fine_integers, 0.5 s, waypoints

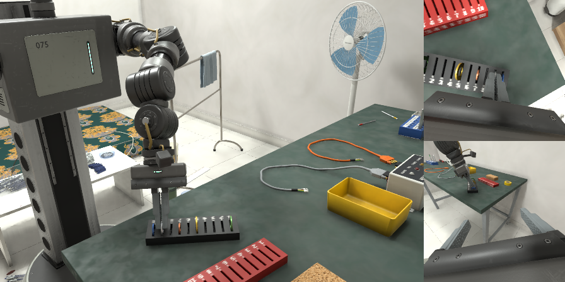R 416 -415 111, 85 44 -29, 52 -80 30, 110. L 662 -131 38, 29 -30 -91, -73 -69 -1, 3. Camera 1131 -506 469, -60 70 -39, 76 65 -3
41560,-41514,11107,-22617,-9478,-18085,11000,66196,-13148,3784,26768,-11554,5962,268

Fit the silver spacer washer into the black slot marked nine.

41584,-41489,11108,-22616,-9479,-18087,11000,66208,-13170,3666,26769,-11548,5935,1768
